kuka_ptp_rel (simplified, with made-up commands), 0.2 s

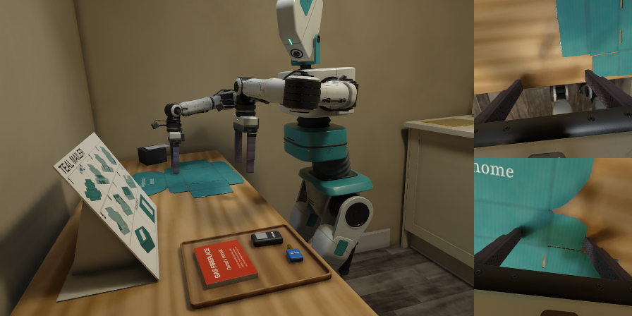R joints 83 34 -87 65 -95 81 -153, 604 -246 16, 8 5 -100, 8 -100 -4, 128. L joints 96 47 -88 126 -87 92 -96, 369 162 107, 9 1 -100, 7 -100 0, 128. Torso joints 357. Base. Camera 590 1209 393, -18 -95 -24, -98 20 -6

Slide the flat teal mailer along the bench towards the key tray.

R: PTP_REL {A1 0.08, A2 -1.95, A3 -0.11, A4 0.50, A5 -0.37, A6 0.11, A7 2.47}
